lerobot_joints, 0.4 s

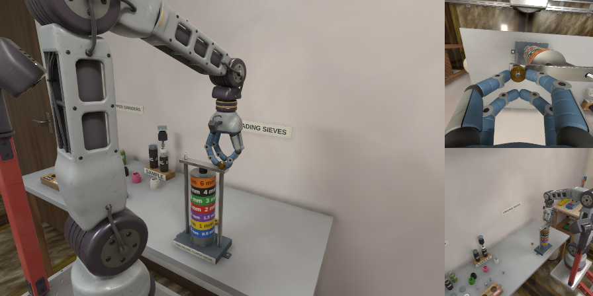R joints 13 -6 119 0 67 -108, 625 -78 323, 0 0 -100, -9 100 0, 21, tips 18 -19 146, 18 17 146, -18 7 142, -18 -7 142. Torso joints 430. Base. Camera 6 -414 599, 83 46 -32, 49 -87 3
{"j1.pos": 12.7, "j2.pos": -5.6, "j3.pos": 118.7, "j4.pos": 0.2, "j5.pos": 66.7, "j6.pos": -107.6, "grip.pos": 16, "thumb_x.pos": 18.4, "thumb_y.pos": -19.2, "thumb_z.pos": 146.2, "index_x.pos": 18.4, "index_y.pos": 17.5, "index_z.pos": 145.7, "middle_x.pos": -18.4, "middle_y.pos": 7.0, "middle_z.pos": 142.3, "ring_x.pos": -18.4, "ring_y.pos": -6.8, "ring_z.pos": 142.3, "t1.pos": 429.6, "forward.pos": 0.0, "left.pos": 0.0, "turn_left.pos": 0.0}

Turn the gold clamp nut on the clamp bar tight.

{"j1.pos": 15.2, "j2.pos": -6.1, "j3.pos": 119.1, "j4.pos": 0.3, "j5.pos": 67.0, "j6.pos": -55.1, "grip.pos": 5, "thumb_x.pos": 18.5, "thumb_y.pos": -7.5, "thumb_z.pos": 142.2, "index_x.pos": 18.4, "index_y.pos": 4.3, "index_z.pos": 141.0, "middle_x.pos": -18.4, "middle_y.pos": 5.1, "middle_z.pos": 141.6, "ring_x.pos": -18.4, "ring_y.pos": -5.0, "ring_z.pos": 141.6, "t1.pos": 429.7, "forward.pos": 0.0, "left.pos": 0.1, "turn_left.pos": 0.0}
